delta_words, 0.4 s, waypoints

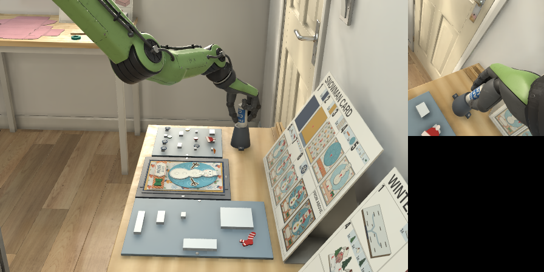R 123 562 1250, 6 100 1, 92 -6 40, 22, tips 15 27 124, 24 62 125, 6 64 126, -10 42 58. Base. Camera 645, 1 45 89, 100 -2 0

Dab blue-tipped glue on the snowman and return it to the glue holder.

R down 2 away 1 tipaway 0 close 16t500508499i500499500m500494498r500499500
